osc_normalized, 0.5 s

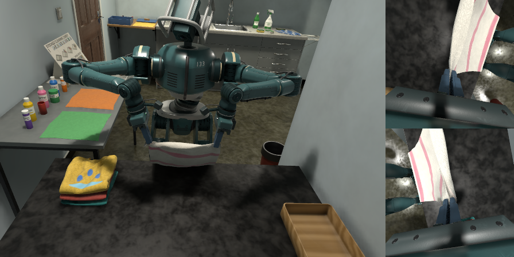R 451 -136 989, 6 31 -95, 100 1 7, 4. L 455 124 988, 7 -14 -99, -100 0 -7, 4. Base. Camera 1255 -31 1540, -85 6 -52, 3 100 8

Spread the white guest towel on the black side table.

[0.177, -0.002, -0.202, 0.001, -0.042, -0.005, 1.00, 0.181, -0.001, -0.201, -0.001, -0.041, 0.012, 1.00, 0.000, 0.000, 0.000]
